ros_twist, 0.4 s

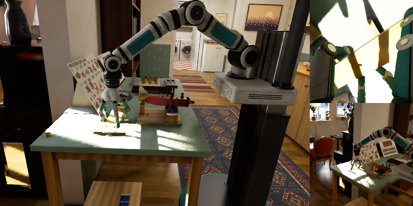R 687 184 54, 0 0 -100, 100 0 0, 66, tips 0 -40 147, 108 -35 133, 24 34 146, -24 34 146, -104 -34 136. Base. Camera 514 1087 455, -1 -94 -34, -100 0 4

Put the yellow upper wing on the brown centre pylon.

twist: {linear: {x: -0.021, y: -0.011, z: 0.124}, angular: {x: 0.00, y: 0.00, z: 0.00}}
gripper: {position: 0.062}
thumb: {thumb_x: 0.000, thumb_y: 0.000, thumb_z: 0.000}
index: {index_x: 0.000, index_y: 0.000, index_z: 0.000}
middle: {middle_x: 0.000, middle_y: 0.000, middle_z: 0.000}
ring: {ring_x: 0.000, ring_y: 0.000, ring_z: 0.000}
little: {little_x: 0.000, little_y: 0.000, little_z: 0.000}
cmd_vel: {linear: {x: 0.000, y: 0.000}, angular: {z: 0.000}}
